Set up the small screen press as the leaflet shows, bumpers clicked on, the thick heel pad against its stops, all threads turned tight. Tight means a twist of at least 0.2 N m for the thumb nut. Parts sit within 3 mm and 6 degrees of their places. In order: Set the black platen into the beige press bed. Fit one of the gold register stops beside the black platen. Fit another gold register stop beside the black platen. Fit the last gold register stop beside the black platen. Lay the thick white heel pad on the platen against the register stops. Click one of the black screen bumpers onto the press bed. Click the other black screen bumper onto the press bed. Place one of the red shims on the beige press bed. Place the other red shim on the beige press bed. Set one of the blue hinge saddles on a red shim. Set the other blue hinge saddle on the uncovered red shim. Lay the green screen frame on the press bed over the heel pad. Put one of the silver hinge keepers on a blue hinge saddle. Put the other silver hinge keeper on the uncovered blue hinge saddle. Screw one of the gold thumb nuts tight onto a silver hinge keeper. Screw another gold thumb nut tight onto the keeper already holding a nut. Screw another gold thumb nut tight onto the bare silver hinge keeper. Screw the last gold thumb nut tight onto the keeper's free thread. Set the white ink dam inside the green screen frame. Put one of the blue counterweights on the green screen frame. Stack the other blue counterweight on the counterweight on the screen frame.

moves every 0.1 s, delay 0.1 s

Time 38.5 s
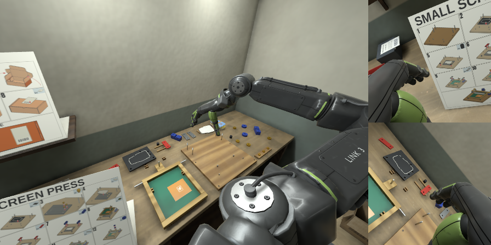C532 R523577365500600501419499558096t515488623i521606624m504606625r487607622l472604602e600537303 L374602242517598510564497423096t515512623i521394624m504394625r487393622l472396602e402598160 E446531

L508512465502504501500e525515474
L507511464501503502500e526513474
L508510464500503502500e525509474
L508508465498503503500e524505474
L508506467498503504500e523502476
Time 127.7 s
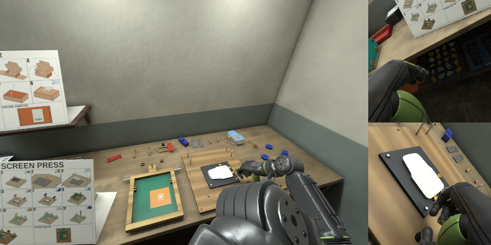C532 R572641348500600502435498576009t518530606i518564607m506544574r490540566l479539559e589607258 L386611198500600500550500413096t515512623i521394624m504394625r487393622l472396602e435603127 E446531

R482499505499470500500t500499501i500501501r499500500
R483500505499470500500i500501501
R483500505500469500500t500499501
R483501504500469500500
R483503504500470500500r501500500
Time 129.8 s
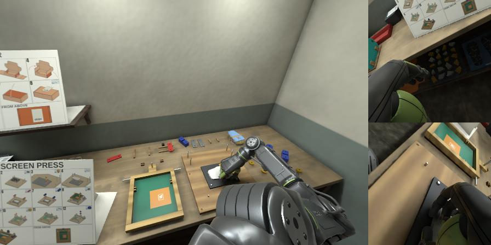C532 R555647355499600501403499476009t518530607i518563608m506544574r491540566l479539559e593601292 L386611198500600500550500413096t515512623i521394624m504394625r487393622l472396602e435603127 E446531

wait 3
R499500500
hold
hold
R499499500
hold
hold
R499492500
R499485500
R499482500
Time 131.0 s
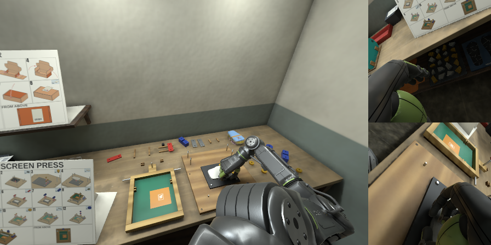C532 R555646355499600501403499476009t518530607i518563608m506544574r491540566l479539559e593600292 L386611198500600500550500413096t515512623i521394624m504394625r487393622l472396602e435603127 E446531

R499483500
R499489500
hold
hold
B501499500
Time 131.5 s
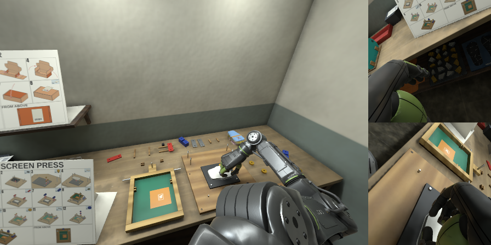C532 R555640355499600501403499476009t518530607i518563608m506544574r491540566l479539559e594599293 L386611198500600500550500413096t515512623i521394624m504394625r487393622l472396602e435603127 E446531

B508494500
B520486500
B532477500
B539471500
B539471499
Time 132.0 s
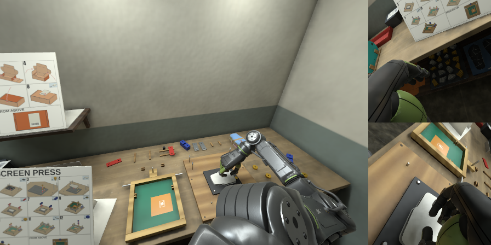C532 R554640356499600501403500476009t518530607i518563608m506544574r491540566l479539559e594599293 L385611199500600501550500413096t515512623i521394624m504394625r487393622l472396602e434603127 E446531

B533476499
B520485500
hold
hold
hold
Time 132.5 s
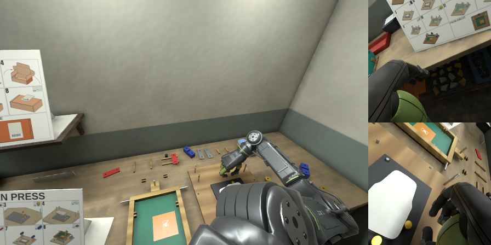C532 R555640353499600500403500476009t518530607i518563608m506544574r491540566l479539559e595599290 L386610196500600500549500413096t515512623i521394624m504394625r487393622l472396602e436603125 E446531

R499499501
hold
hold
hold
hold
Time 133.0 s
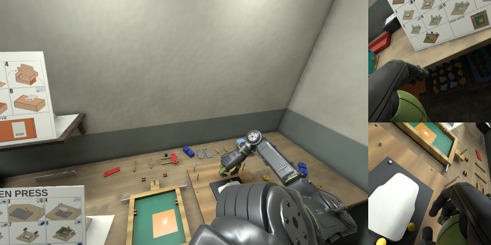C532 R555640355499600501403499476009t518530607i518563608m506544574r491540566l479539559e594599292 L386611198500600500550500413096t515512623i521394624m504394625r487393622l472396602e435603126 E446531

hold
hold
E499506
E497527
E493557
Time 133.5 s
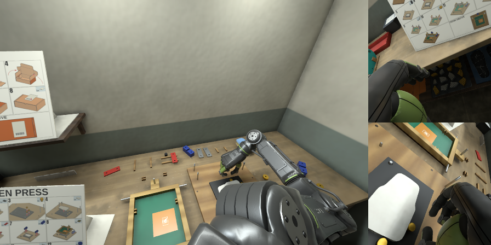C533 R555639355499600501403499476009t518530607i518563608m506544574r491540566l479539559e594598293 L386610198500600500550500413096t515512623i521394624m504394625r487393622l472396602e435603127 E446532

E491582
E490590
E492575
E495547
hold
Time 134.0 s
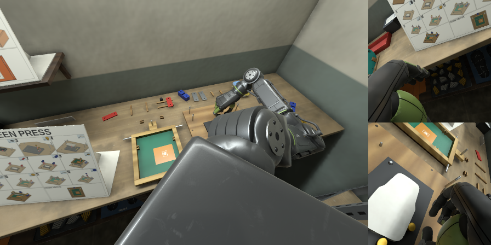C555 R549631362499600501404499472009t518530607i518563608m506544574r491540566l479539559e591590302 L387602197500600500554500416096t515512623i521394624m504394625r487393622l472396602e440594129 E443555

hold
hold
hold
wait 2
R499489500t499496500i499505500
R496480502500503500500
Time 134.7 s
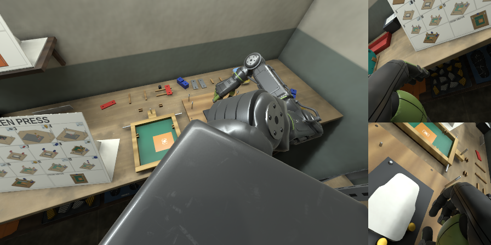C558 R548630363499600501404499471009t518530607i518563608m506544574r491540566l479539559e590589303 L388601198500600500554500416096t515512623i521394624m504394625r487393622l472396602e440593129 E443557

R487476506499512500500
R477479511498522500500
R469487515497527500500
R464494518497529500500
R461498519497531500500
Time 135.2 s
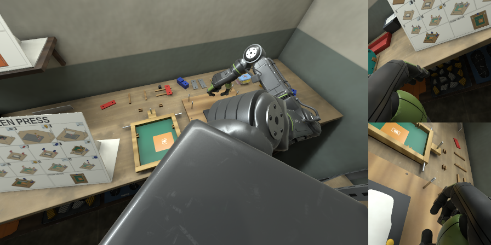C558 R540620367499600499400499498015t517526607i517568608m506544574r491540566l479539559e590589305 L388601198500600500554500416096t515512623i521394624m504394625r487393622l472396602e440593129 E443557

R461499519498531501500
R461499519498531501500
R461499519498531501500
R461499519498531501500
R462500519499531502500
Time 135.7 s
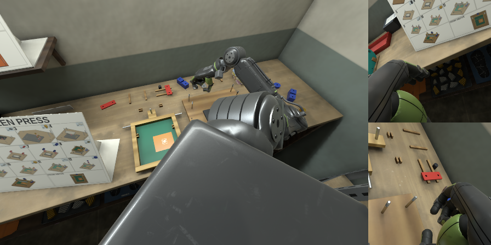C558 R520620377496600495415499552015t517526607i517568608m506544574r491540566l479539559e585592311 L388601198500600500554500416096t515512623i521394624m504394625r487393622l472396602e440593129 E443557

R462500519499531502500
R461499518499531502500
R462499518499531502500
R462500518499531502500
R463500518499530503500
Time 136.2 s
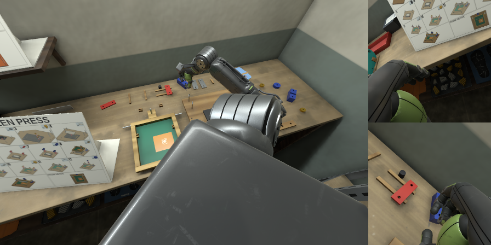C558 R499619387490599496456499590015t517526607i517568608m506544574r491540566l479539559e573594324 L388601198500600500554500416096t515512623i521394624m504394625r487393622l472396602e440593129 E443557

R463499518499531503500
R462499518500531502500
R462499518501531502500
R462500518501530503500
R462504517501529503500
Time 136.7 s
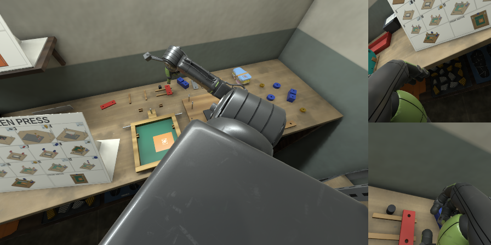C558 R479620397485599502511499599015t517526607i517568608m506544574r491540566l479539559e548598337 L388601197500600500554500416096t515512623i521394624m504394625r487393622l472396602e440593129 E443557

R468516514501524502500
R476528510501517501500
R488530505501509501500
R497524501
R502514500
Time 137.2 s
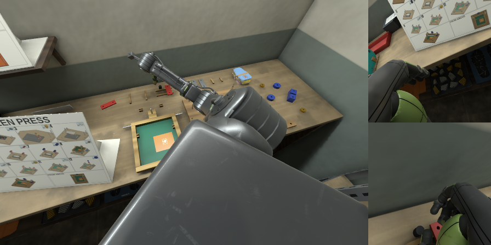C558 R465629404484598509547499588015t517526607i517568608m506544574r491540566l479539559e524602337 L388601197500600500554500416096t515512623i521394624m504394625r487393622l472396602e441593129 E443557

hold
hold
hold
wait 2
R502499499
R502498499
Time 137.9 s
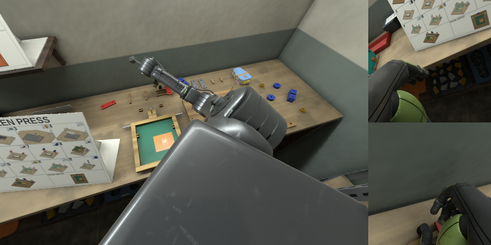C558 R465633404484598510547499588015t517526607i517568608m506544574r491540566l479539559e524603336 L388601197500600500554500416096t515512623i521394624m504394625r487393622l472396602e441593129 E443557

hold
hold
hold
R501504500
R501509499499500500500
R501514498499499499500
